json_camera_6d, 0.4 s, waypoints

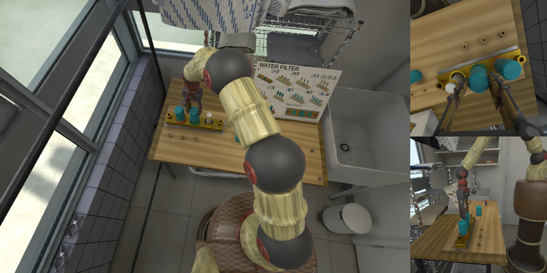R -61 -146 1085, 0 44 90, -91 -38 18, 51. Base. Camera 1069, 0 -44 -90
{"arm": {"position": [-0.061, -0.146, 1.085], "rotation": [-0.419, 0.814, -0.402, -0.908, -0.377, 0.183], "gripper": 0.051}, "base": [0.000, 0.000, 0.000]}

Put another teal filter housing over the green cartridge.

{"arm": {"position": [-0.061, -0.141, 1.094], "rotation": [-0.639, 0.691, -0.338, -0.769, -0.575, 0.279], "gripper": 0.046}, "base": [0.000, 0.000, 0.000]}
